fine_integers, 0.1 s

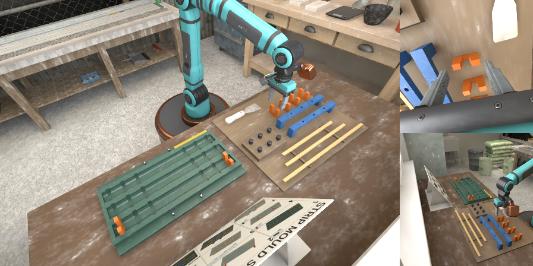R 628 -109 83, 0 0 -100, -91 41 0, 62. Base. Camera 822 -851 695, -45 50 -74, 80 59 -9
62762,-10919,8262,-17107,26316,31,6178,0,0,0

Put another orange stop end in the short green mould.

62751,-10927,5673,-17114,26312,39,6178,8,-2,-1
